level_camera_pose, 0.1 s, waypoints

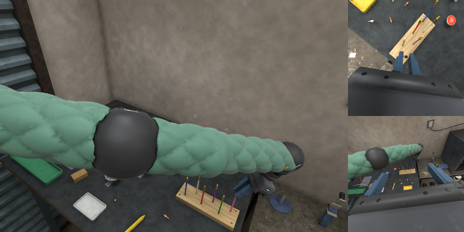R -16 167 31, 44 34 83, 89 -5 -45, 110. L 258 586 440, -50 87 3, 4 0 100, 15. Camera 727, 3 54 84, 100 -6 0
R496542258544534583589495455110 L565647360450587503504500600015

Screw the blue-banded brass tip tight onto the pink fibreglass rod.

L565646361461586467436500577015
